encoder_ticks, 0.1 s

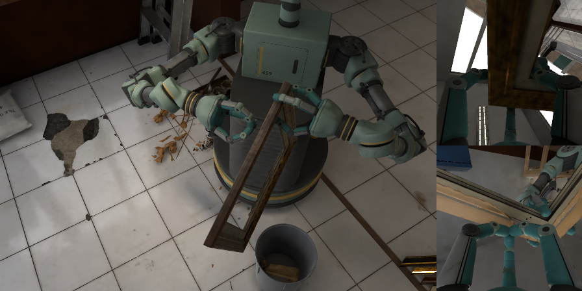R joints 82 37 -49 99 -75 44 85, 547 -13 992, 24 97 2, -85 20 49, 0, tips 0 -8 133, 7 4 134, -6 4 134. L joints 82 33 -43 87 -56 79 84, 465 39 1009, -26 -97 1, 48 -14 -87, 76, tips 0 46 146, 34 -24 146, -45 -21 147. Torso joints 24. Camera 1131 64 1713, -57 -16 -81, -26 97 -1
2981,2472,1487,3176,1198,2553,3017,0,0,-8,133,7,4,134,-6,4,134,2984,2427,1563,3043,1411,2946,3007,76,0,46,146,34,-24,146,-45,-21,147,24

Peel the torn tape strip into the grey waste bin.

2979,2474,1479,3196,1184,2529,3050,26,0,-24,133,21,11,132,-20,13,133,2985,2426,1564,3043,1409,2946,2999,61,0,9,134,-6,4,123,3,1,126,24
